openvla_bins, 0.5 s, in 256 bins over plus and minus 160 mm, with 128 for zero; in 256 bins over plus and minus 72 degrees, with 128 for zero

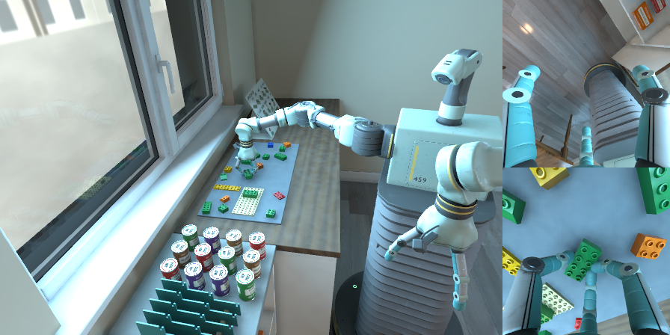R -10 25 1534, 7 85 52, 98 -16 14, 22, tips 0 -28 146, 6 13 140, -6 13 140. L 369 202 630, 7 85 51, -89 -18 42, 142, tips 0 82 147, 71 -41 147, -71 -41 147. Base. Camera 841, -7 -86 -51

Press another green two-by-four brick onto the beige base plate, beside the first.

122 144 39 122 82 102 13 128 128 128 128 128 128 128 128 128 128 128 128 128 128 128 255 128 128 128 128 128 128 128 128 128 128 128 128
